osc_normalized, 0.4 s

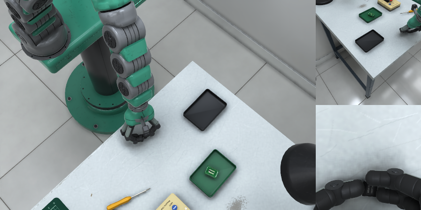R 583 -238 858, 30 -26 -92, -43 -90 11, 6, tips 0 -13 129, 12 5 128, -12 16 131. L 444 191 1142, 57 -52 -64, -67 -74 0, 126, tips 0 75 145, 12 -74 147, -12 -74 147. Camera 884 -450 1963, -29 28 -92, 71 70 -1

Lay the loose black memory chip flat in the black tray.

[0.066, 0.163, 0.247, 0.001, -0.002, 0.148, 0.95, 0.000, -0.011, 0.008, 0.000, 0.008, 0.007, 0.000, 0.000, 0.000, 0.000, 0.000, 0.000, 0.000, 0.000, 0.000, -1.00, 0.000, 0.000, 0.000, 0.000, 0.000, 0.000, 0.000, 0.000, 0.000]
